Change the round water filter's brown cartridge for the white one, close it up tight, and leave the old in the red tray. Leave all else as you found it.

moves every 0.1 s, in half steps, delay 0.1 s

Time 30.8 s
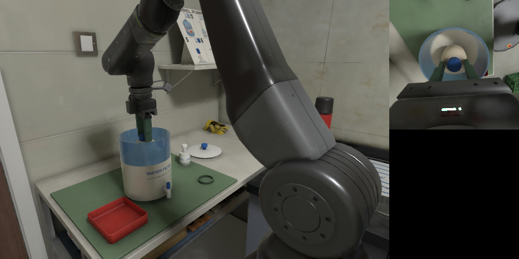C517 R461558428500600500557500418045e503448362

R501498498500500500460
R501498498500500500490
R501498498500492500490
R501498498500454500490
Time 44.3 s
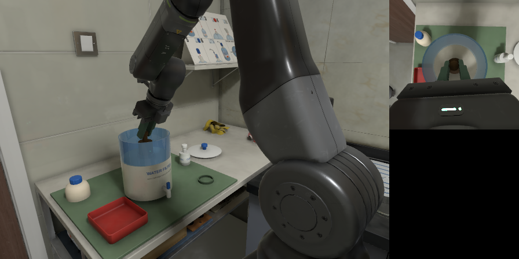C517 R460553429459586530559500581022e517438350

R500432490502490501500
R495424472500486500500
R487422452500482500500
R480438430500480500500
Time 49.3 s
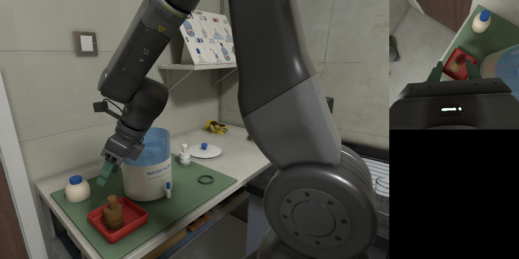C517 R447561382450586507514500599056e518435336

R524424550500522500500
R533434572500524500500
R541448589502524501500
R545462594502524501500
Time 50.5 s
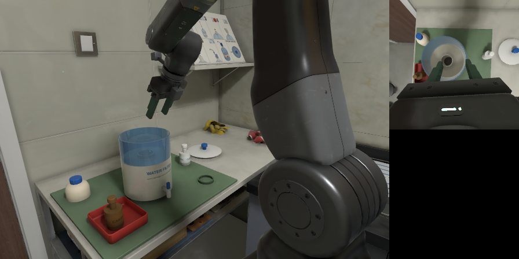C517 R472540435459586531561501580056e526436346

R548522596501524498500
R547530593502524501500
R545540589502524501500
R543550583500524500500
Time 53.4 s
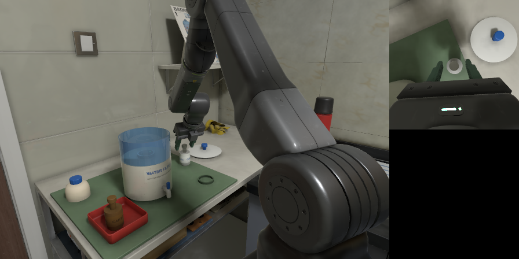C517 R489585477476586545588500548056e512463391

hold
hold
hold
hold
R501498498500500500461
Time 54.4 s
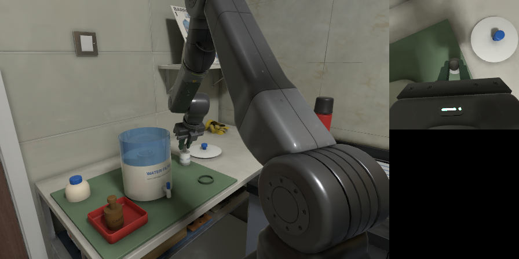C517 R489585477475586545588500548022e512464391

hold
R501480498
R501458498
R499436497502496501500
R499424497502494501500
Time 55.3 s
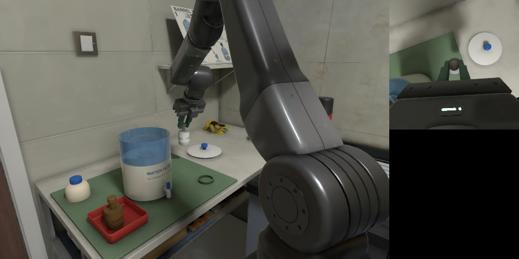C517 R488557475472586543584500555022e518450377

R474406453500490500500
R468414441500490500500
R462424432500490500500
R458432427500488500500
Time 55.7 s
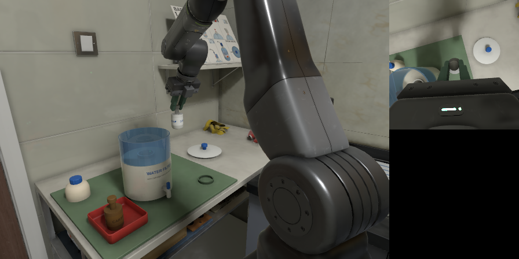C517 R481538464469586541579500561022e521442362

R455442421500488500500
R453452417500490500500
R449466412499490502500
R450482410499490502500
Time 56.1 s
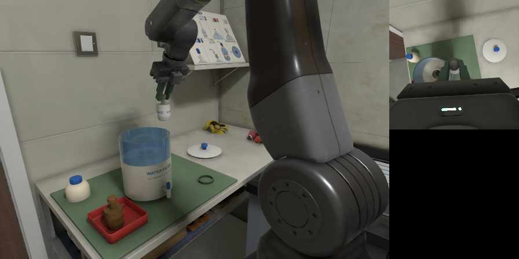C517 R470528446466586538574500567022e524436348

R454502415500490500500
R459524428500490500500
R470548448500492500500
R481562465500492500500
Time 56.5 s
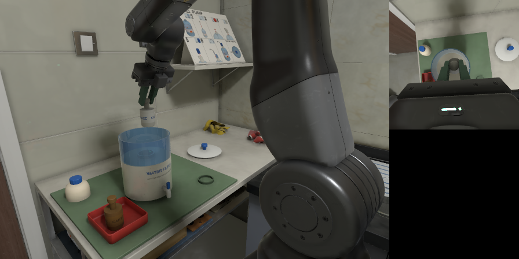C517 R462531432463586536570500571022e524435342

R489568480499492502500
R498564492499494502500
R501548498
R503528499
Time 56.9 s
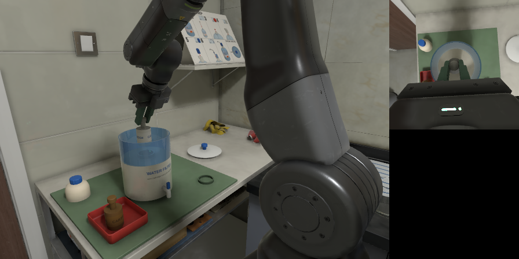C517 R460546429461586534567501575022e519437347

R503512499
hold
hold
hold
R502504497
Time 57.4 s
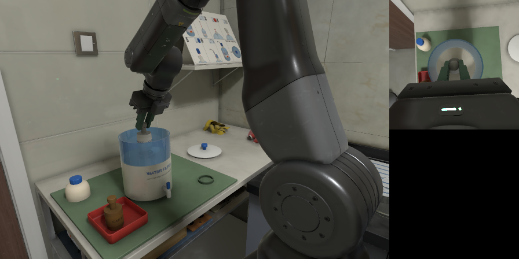C517 R460548429461586534567501575022e518438348

R502512497
R501516498
R501514498
R501514498
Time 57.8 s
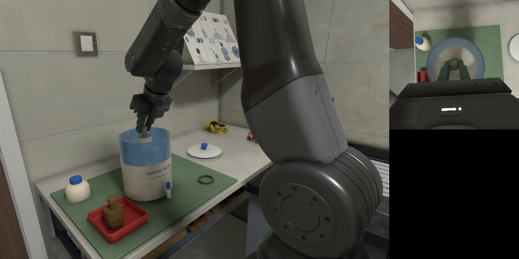C517 R460551429461586534567501575022e517438349

R501516498
R501522498
R501528498
R501534498
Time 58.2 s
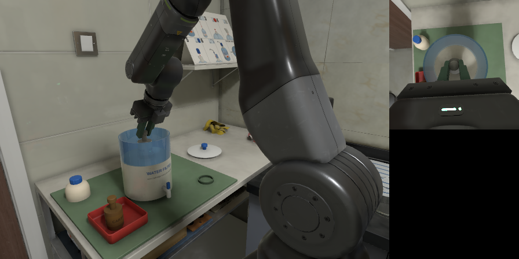C517 R460556429461586534567500575022e515439351

R501538498
R501534498
R501526498
R501520498
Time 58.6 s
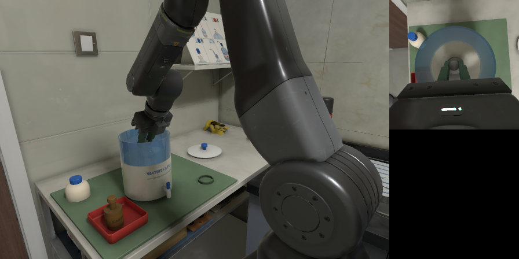C517 R460564429461586534567500575022e510442356

R501516498
R501508498
hold
hold
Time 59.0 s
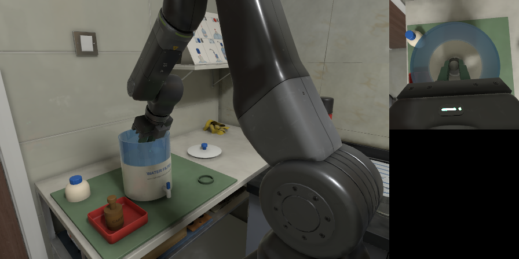C517 R460566429461585534567500574022e509443357

R501502498499500497534
R501500498
hold
hold
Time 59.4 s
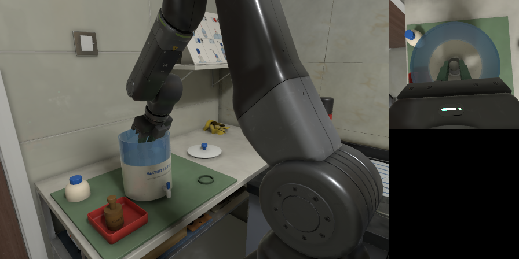C517 R460566429462586534567500574046e509443357

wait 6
R503498499
hold
hold
hold
R501480498
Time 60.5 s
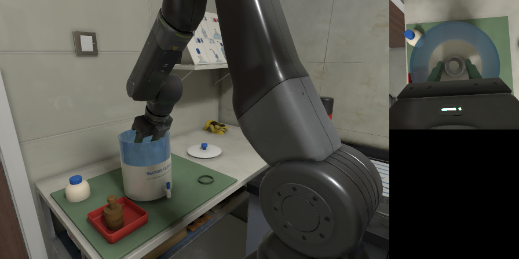C517 R460566429462586534567500574056e509443357

R502462497500498500500
R502448497498494499500
R498442499499490497500
R486438495500482490500
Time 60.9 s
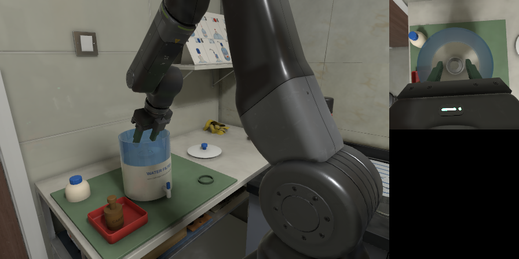C517 R460558428462586532564500576056e514440352

R472438491499472484500
R457450488499468484500
R443466488497468486500
R433484485497468483500
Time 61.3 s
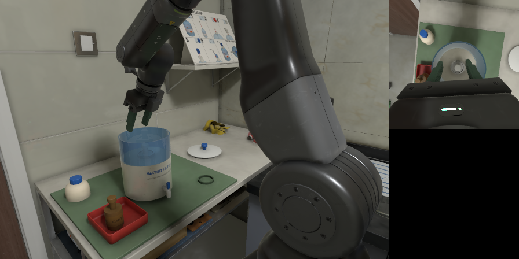C517 R454547427464590526550495586056e515439349

R426498483497468483500
R426510483499468484500
R430518486499466484500
R433526485499466484500
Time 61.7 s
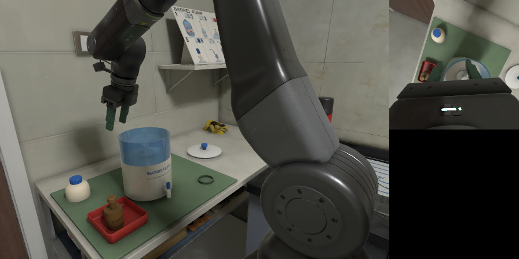C517 R437546424472595515524492597056e502445354

R434530486499468484500
R436534487497468483500
R439538487496466485500
R443544488497466486500
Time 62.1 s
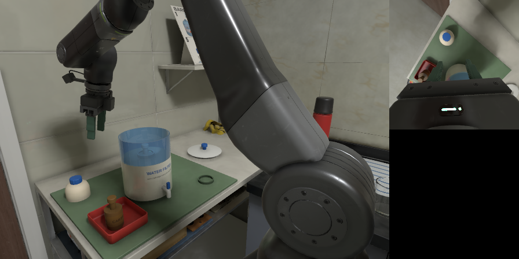C517 R422554421482598507498493600056e488454359

R446548487499468484500
R451552490499468484500
R457556492499468484500
R468558493497470486500
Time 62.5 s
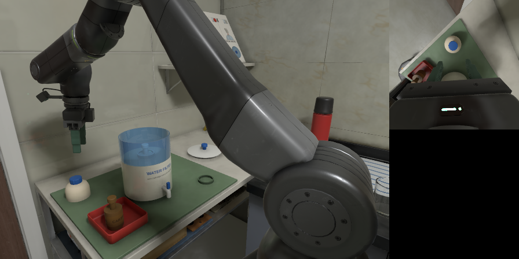C517 R410565419493600502472497596056e474467362

R477558494498474489500
R489544498500484493500
R497528498
R501510498
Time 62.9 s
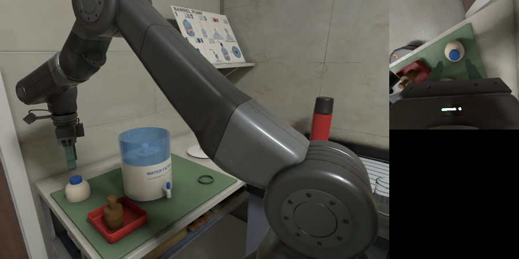C517 R406576418501600500457500590056e467475364

hold
hold
hold
hold
R502518501
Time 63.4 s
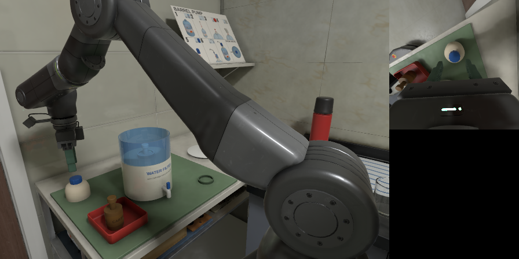C517 R405577418500600500458500591056e467475364

R502538501
R502546501
R502542501
R503534499
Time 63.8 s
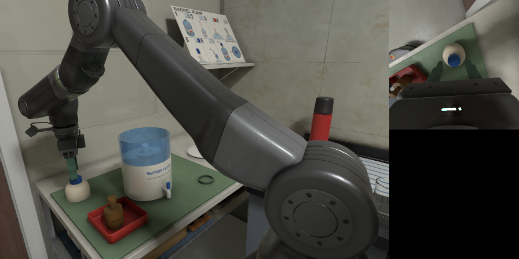C517 R405585419501600500458500591056e465479365

R503524499
hold
R503502499
hold
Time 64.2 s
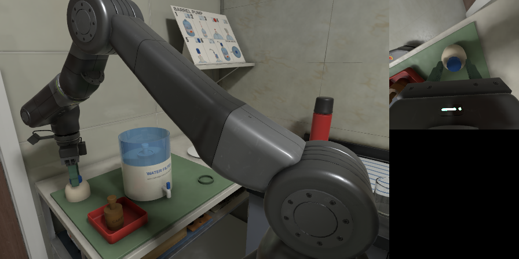C517 R405590419500600500458500591056e464481366

R501498498499500502460
R501498498500500500460
R503498499500500500460
hold
R503498499500500500465
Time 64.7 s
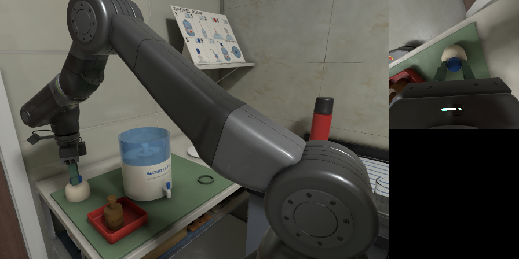C517 R405590419500600500458500591035e464481366

hold
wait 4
R502480501
R502458501500498500500
R503434499500486500500
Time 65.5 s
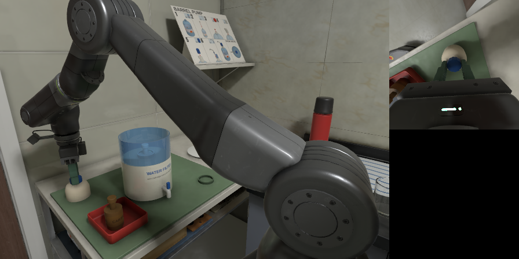C517 R405589419501600500458500591035e464481366

R503418499500474500500
R503408499499466502500
R503404499499462502500
R504404501500462500500
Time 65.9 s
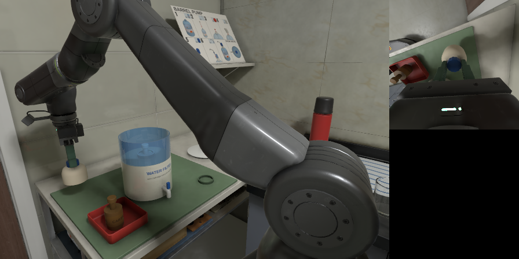C517 R405570419500600499440500580035e470472363

R509404501500464500500
R522408503500462500500
R537412506500462500500
R555422509500462500500
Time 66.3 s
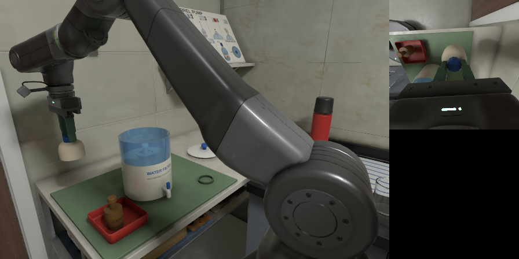C517 R408550419500600500420500559035e477464360

R568432510500462500500
R579444513500464500500
R585456515500464500500
R589466515500462500500
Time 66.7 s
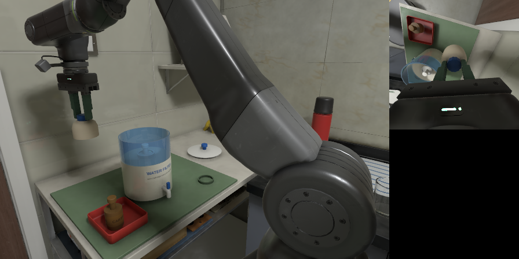C517 R423536422500600500406500535035e489454358

R594476516500462500500
R594488516500462500500
R594498516500462500500
R592512515500462500500
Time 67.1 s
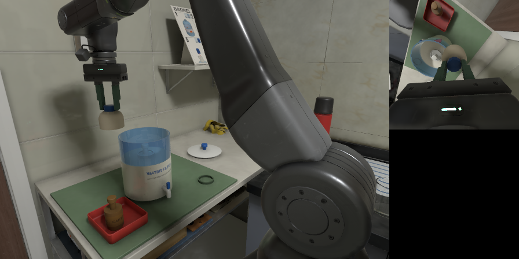C517 R443533425500600500400500507035e501446357

R587528514500462500500
R568542510501466498500
R547548506501472498500
R523542501500484500500
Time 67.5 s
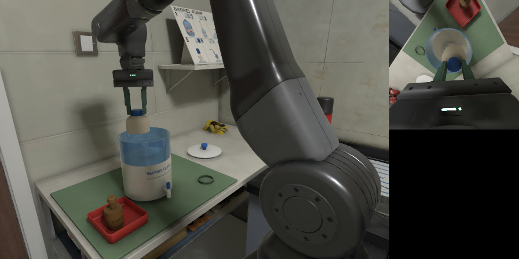C517 R459540427500600500402500480035e507444357

R510530500
R504514498
hold
hold
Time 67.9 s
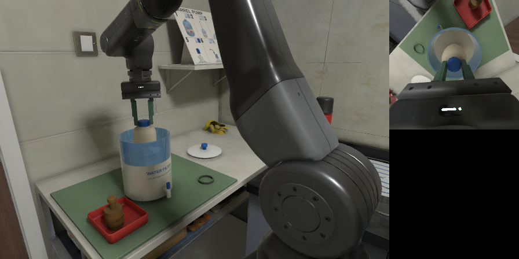C517 R461546428500600499403500476035e506445358

R501514498
R501530498
R501536498
R501532498
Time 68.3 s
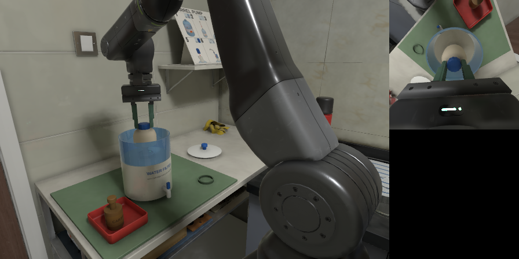C517 R461550428500600499403500476035e505446360

R501526498
R501518498
R501516498
R501514498
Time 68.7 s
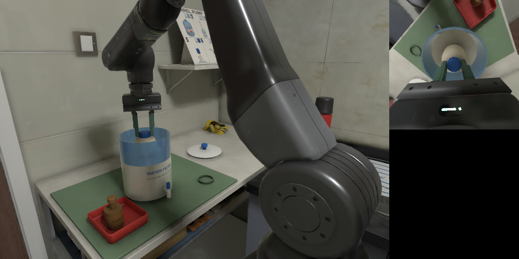C517 R461556428500600499403500476035e503448362

R501508498
hold
hold
R502504501500544500500
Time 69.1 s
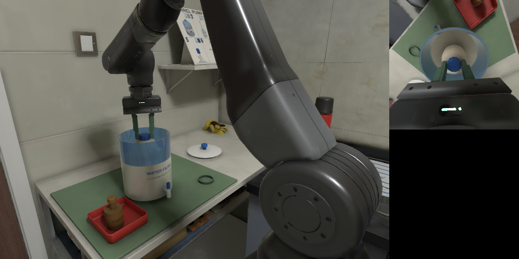C517 R461557428500600499403500476035e503448362

R500504500500588500500
R500504500500604500500
R503504499500606500500
R503504499500608500500
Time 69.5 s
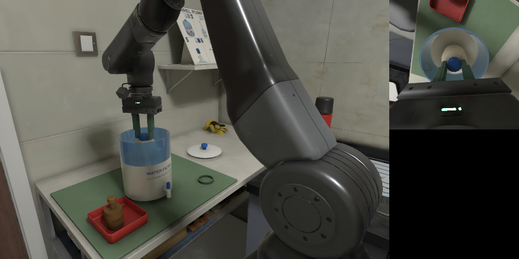C517 R461557428499600500406500535035e503448362

R503504499500608500500
R503504499500606500500
R503504499500606500500
R503504499500608500500
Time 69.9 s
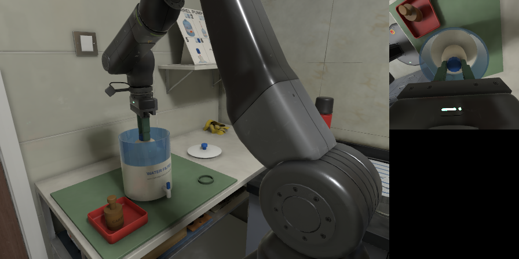C517 R461557428499600500469500595035e503448362

R503504499500608500500
R503504499500606500500
R503504499500606500500
R501504498500608500500
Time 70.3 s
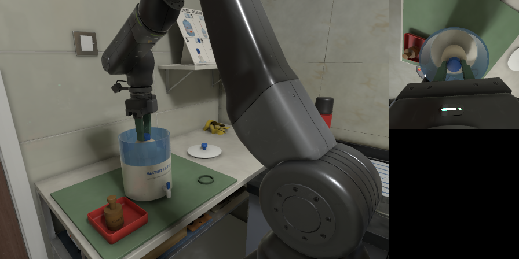C517 R461557428500600501546500589035e503448362

R501504498500608500500
R501504498499606502500
R501504498499606502500
R502504497499608502500
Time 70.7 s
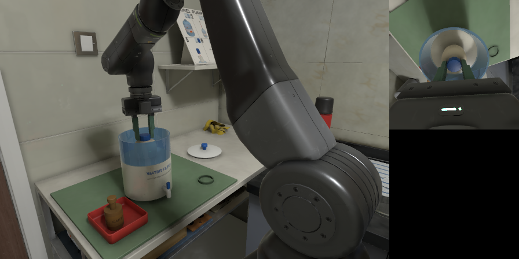C517 R461557428500600500595500530035e503448362

R502504497499608502500
R501504498499606502500
R501502498499606502500
R501502498499608502500
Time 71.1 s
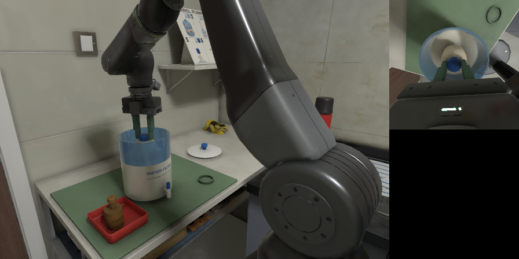C517 R461557428501600500588500453035e502448362

R501502498500604500500
R501502498500582500500
R499500497500558500500
R499500497500530500500
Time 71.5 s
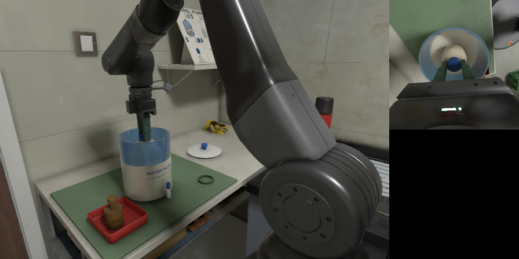C517 R461557428500600500549499413035e502448362

R501500498500510500500
hold
hold
R499500497500500500513
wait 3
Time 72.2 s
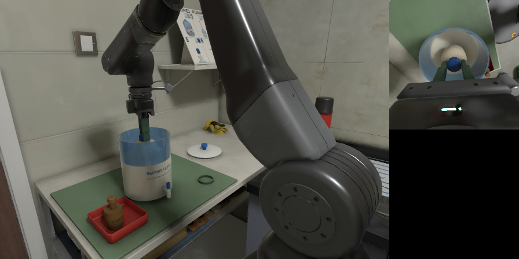C517 R461557428501600500541499409035e502448362

hold
hold
R503498499502476501500
R503498499502434501500
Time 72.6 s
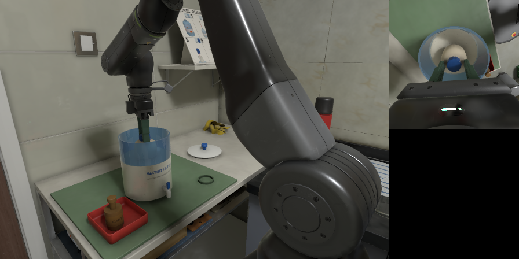C517 R461558428501600500543500410048e502448362

R503498499500404500500
R501500498500392500500
R501500498500390500500
R501498498500392500500
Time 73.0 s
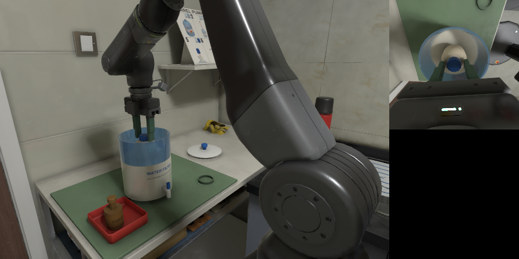C517 R461558428500600500592500460048e503448362

R501498498500392500500
R501498498500392500500
R501500498500392500500
R503500499500392500500
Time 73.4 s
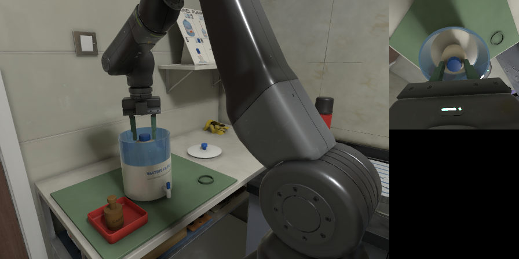C517 R461558428500600500592500539048e503448362

R503498499500390500500
R501498498500390500500
R500498500500392500500
R500500500500392500500
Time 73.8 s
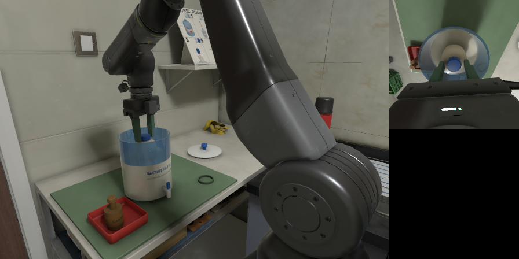C517 R461558428500600500544500590048e503448362

R501500498500392500500
R501498498500392500500
R501498498502392501500
R501498498502390501500
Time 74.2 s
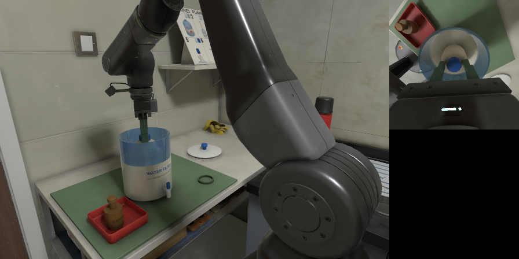C517 R461558428500600499465500594048e502448362

R501498498500390500500
R501498498500392500500
R503500499500406500500
R503498499500428500500
